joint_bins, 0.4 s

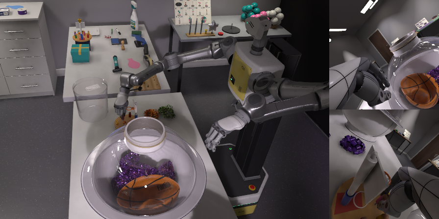R joints 60 33 -53 69 78 -53 -19, 789 -104 47, 2 4 -100, 55 83 5, 2, tips 16 37 134, 17 62 135, 7 49 68, -12 46 60. L joints 52 132 -64 135 38 -33 89, 505 552 396, 39 15 -91, -85 -31 -42, 8, tips 17 -38 134, 25 -62 136, 7 -63 135, -12 -64 131. Torso joints 661. Base. Camera 908 1290 1204, -21 -76 -62, -97 23 5

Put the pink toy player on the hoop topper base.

129 126 129 121 132 126 123 0 128 127 128 128 128 128 128 128 128 128 128 128 128 128 128 128 128 128 128 20 128 128 128 128 128 128 128 128 128 128 128 128 128 128 128 128
